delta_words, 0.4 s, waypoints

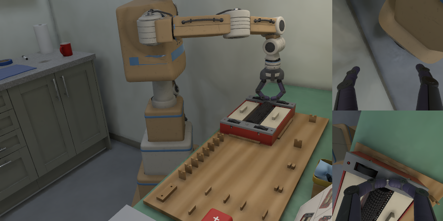R 396 520 1099, 0 100 0, 97 0 -24, 3, tips 0 -10 130, 0 9 131. L 15 946 1617, 8 100 -1, -82 6 -57, 126, tips 0 75 146, 0 -74 147. Base. Camera 1409, -4 43 90, 100 9 0

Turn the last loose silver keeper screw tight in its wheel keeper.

R down 1 tipaway 0 open 10t500495500i500505500 L right 0t500500500i500500500
